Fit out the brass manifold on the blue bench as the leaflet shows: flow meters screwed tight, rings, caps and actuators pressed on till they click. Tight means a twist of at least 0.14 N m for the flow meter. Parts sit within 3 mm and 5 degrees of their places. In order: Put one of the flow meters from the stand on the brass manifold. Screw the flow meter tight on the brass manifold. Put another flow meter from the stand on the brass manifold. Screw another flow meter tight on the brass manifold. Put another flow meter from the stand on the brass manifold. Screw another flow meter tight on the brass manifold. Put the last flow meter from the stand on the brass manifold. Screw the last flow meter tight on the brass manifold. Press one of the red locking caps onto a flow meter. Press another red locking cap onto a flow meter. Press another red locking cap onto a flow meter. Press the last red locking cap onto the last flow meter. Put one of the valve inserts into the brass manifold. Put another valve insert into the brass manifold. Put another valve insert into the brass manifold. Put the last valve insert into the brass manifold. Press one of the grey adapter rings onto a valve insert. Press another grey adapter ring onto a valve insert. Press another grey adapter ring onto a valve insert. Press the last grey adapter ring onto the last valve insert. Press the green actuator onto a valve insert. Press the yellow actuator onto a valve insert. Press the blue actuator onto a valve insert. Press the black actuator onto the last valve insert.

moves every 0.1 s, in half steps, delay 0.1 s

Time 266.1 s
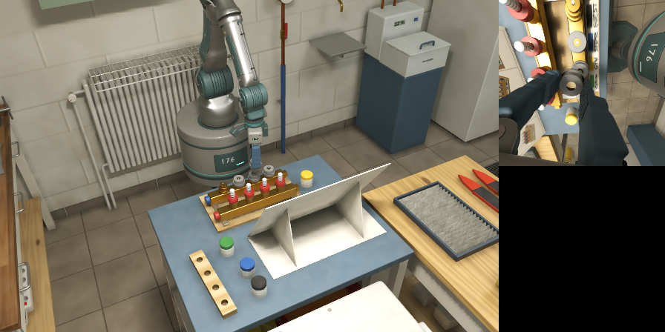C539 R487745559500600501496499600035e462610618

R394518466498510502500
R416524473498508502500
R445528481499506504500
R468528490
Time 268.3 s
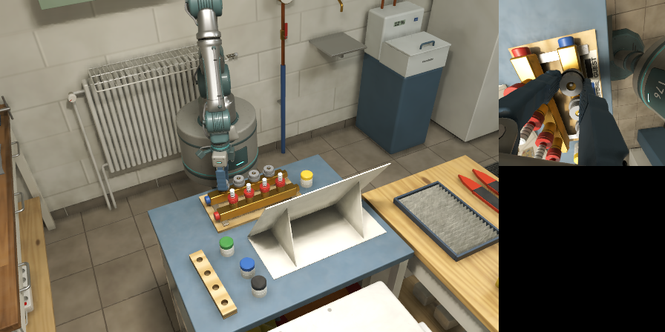C539 R465762551500600500505500600035e459616600

R500516500
hold
R500504500
R500494500
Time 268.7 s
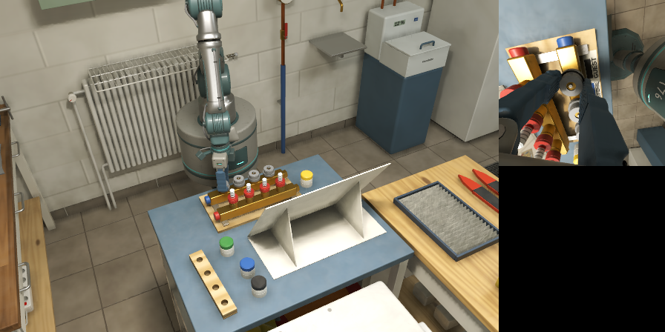C539 R465762551500600500505500600035e459617599

R500492500
hold
hold
R501498504500500500500
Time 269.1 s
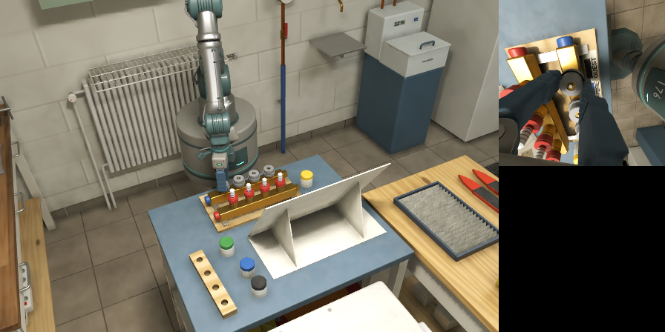C539 R465762551500600501505499600035e459617599

hold
R501498504498500500500
hold
R500498502500500500500
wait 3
R500498502500500500510
hold
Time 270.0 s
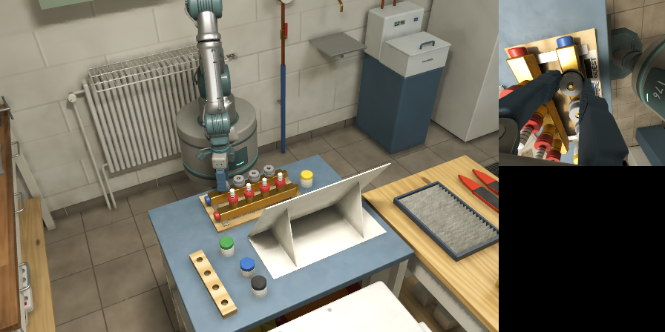C539 R465762551500600502505498600035e459617599

hold
R500498502
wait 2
R501494504498500500500
R501488504496500501508
